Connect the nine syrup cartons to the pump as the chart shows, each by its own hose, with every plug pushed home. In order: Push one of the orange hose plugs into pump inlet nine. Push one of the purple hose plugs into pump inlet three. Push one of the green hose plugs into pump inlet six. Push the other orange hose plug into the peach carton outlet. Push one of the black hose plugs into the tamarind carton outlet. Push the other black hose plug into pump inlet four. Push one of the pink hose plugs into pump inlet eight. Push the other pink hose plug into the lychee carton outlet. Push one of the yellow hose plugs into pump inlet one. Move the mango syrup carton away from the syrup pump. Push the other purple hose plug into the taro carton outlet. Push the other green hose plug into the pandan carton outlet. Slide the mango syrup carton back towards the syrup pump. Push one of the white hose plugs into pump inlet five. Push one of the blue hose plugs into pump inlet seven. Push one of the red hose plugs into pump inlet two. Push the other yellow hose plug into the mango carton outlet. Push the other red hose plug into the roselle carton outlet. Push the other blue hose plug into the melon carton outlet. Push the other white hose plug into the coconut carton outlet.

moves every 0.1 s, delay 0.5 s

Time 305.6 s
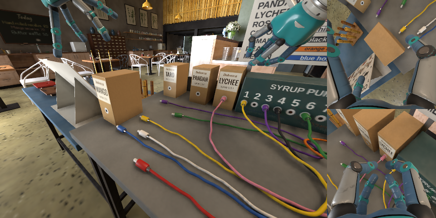C528 R562503346483572568580550467025t500481623i519500623m500519623r481500623e607449248 L448492346530587540579500439112t500563623i596500609m500438623r403500608e367444293 E526528

R478496497500481496500 L499491499
R477503497501481496500 L500492500
R479508497501482496500 L500492500
R483509497501484497500 L500493499
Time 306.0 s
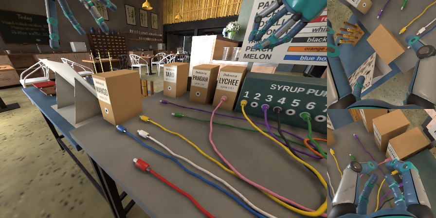C528 R559494346468574559588546490025t500481623i519500623m500519623r481500623e607450248 L448488346530587540579500439112t500563623i596500609m500438623r403500608e367444293 E526528

R487508498501488498500 L500494499
R493504499501493499500
hold
hold
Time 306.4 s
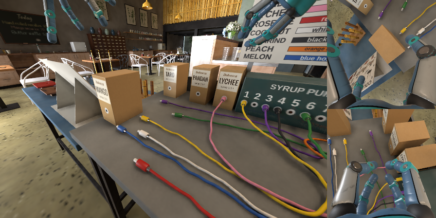C528 R550495344457576549590541515025t500481623i519500623m500519623r481500623e604455253 L448485346530587540579500439112t500563623i596500609m500438623r403500608e367444293 E526528

L499498499
hold
B497500501
B489500505
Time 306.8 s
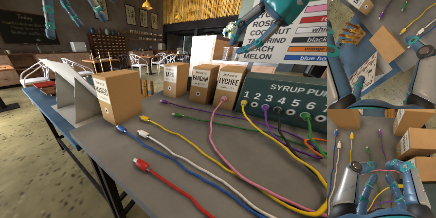C528 R546498344453576544588539526025t500481623i519500623m500519623r481500623e602458255 L449484346530587540579500439112t500563623i596500609m500438623r403500608e367443293 E526528

B478500511
B466500517
B456500522
R498497497 B448500527
B441500532
B437501535
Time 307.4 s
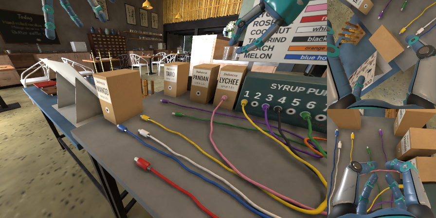C528 R546498344453576544588540526025t500481623i519500623m500519623r481500623e602458254 L448484346530587539579500439112t500563623i596500609m500438623r403500608e367443292 E526528

R499498498 L498498498 B436501538
B437501542
B440501542
R500500501 B445501542
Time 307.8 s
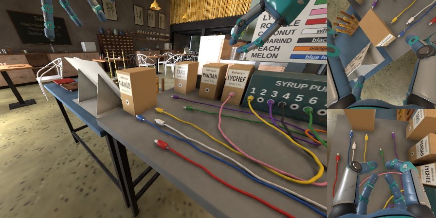C528 R546498344453576544588539526025t500481623i519500623m500519623r481500623e600458252 L448484346530587540579500439112t500563623i596500609m500438623r403500608e365443288 E526528

B453501542
B463502539
B475502534
B487502530
